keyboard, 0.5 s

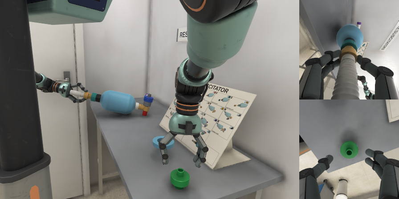R 106 305 481, -1 100 1, 100 0 5, 76, tips 0 -47 145, 12 46 146, -12 46 146. L -374 268 1069, 98 21 -6, 22 -97 10, 31, tips 0 24 144, 12 -25 146, -12 -24 145. Base. Camera 396, 1 25 97, 100 -4 0

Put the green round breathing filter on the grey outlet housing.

R> f37 L> x15
